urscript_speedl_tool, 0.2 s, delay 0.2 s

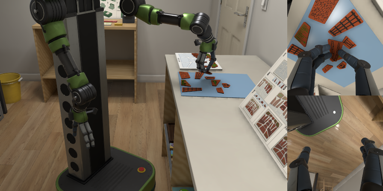R -264 696 1005, 6 99 -14, 64 -14 -76, 126, tips 0 -75 146, 12 74 147, -12 74 147. L 312 458 1272, 0 100 -1, 84 1 55, 16, tips 0 16 144, 12 -20 146, -12 -16 147. Base. Camera 1347, 0 43 90, 100 -1 0

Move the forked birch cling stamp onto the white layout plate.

speedl(in_tool([0.000, 0.000, 0.000, 0.00, 0.00, 0.00]), a=5) # right
rq_move(0) # right
set_thumb([0.000, 0.000, 0.000]) # right
set_index([0.000, 0.000, 0.000]) # right
set_middle([0.000, 0.000, 0.000]) # right
speedl(in_tool([0.021, 0.108, 0.002, 0.02, -0.13, -2.07]), a=5) # left
rq_move(251) # left
set_thumb([0.000, 0.000, 0.000]) # left
set_index([0.000, 0.000, 0.000]) # left
set_middle([0.000, 0.000, 0.000]) # left
set_base([0.000, 0.000, 0.00])
